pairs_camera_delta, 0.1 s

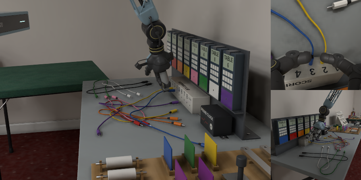R 119 -15 1396, 17 81 55, -26 -50 82, 17, tips 0 -21 158, 30 125 157, 0 19 160, -30 125 157. Base. Camera 411, -3 -96 -27

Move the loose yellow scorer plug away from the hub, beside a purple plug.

position x=-3 y=-9 z=-26 rotation rx=-2.2 ry=-4.1 rz=+0.1 grip=+1 thumb thumb_x=+0 thumb_y=+0 thumb_z=+0 index index_x=+0 index_y=+0 index_z=+0 middle middle_x=+0 middle_y=+0 middle_z=+0 ring ring_x=+0 ring_y=-1 ring_z=+0 | base forward=+0 left=+0 turn_left=+0.0
